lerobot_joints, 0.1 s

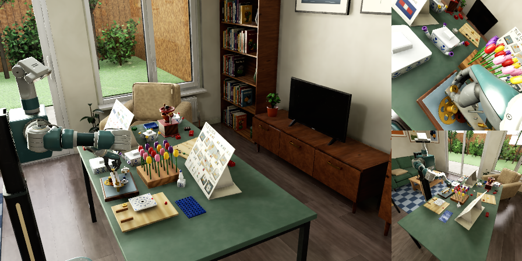R joints 83 17 -116 122 30 -76 106, 393 86 842, -2 2 -100, 96 29 -1, 15, tips 15 32 124, 23 63 125, 6 62 125, -10 40 61, -21 40 55. Torso joints 705. Base. Camera 90 -1713 1787, 39 84 -38, 90 -43 -4
{"j1.pos": 82.5, "j2.pos": 16.7, "j3.pos": -116.3, "j4.pos": 121.9, "j5.pos": 30.2, "j6.pos": -75.7, "j7.pos": 105.7, "grip.pos": 16, "thumb_x.pos": 14.6, "thumb_y.pos": 32.5, "thumb_z.pos": 123.7, "index_x.pos": 23.3, "index_y.pos": 63.1, "index_z.pos": 125.1, "middle_x.pos": 6.5, "middle_y.pos": 61.8, "middle_z.pos": 124.8, "ring_x.pos": -9.6, "ring_y.pos": 40.3, "ring_z.pos": 60.9, "little_x.pos": -20.9, "little_y.pos": 40.2, "little_z.pos": 55.2, "t1.pos": 705.0, "forward.pos": 0.0, "left.pos": 0.0, "turn_left.pos": 0.0}

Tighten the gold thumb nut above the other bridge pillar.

{"j1.pos": 76.0, "j2.pos": 9.4, "j3.pos": -109.7, "j4.pos": 116.2, "j5.pos": 37.5, "j6.pos": -98.1, "j7.pos": 126.0, "grip.pos": 0, "thumb_x.pos": 16.7, "thumb_y.pos": 45.5, "thumb_z.pos": 119.6, "index_x.pos": 22.5, "index_y.pos": 57.8, "index_z.pos": 123.3, "middle_x.pos": 5.7, "middle_y.pos": 56.0, "middle_z.pos": 122.9, "ring_x.pos": -9.6, "ring_y.pos": 40.3, "ring_z.pos": 58.0, "little_x.pos": -21.0, "little_y.pos": 39.9, "little_z.pos": 53.8, "t1.pos": 704.9, "forward.pos": 0.0, "left.pos": 0.0, "turn_left.pos": 0.0}
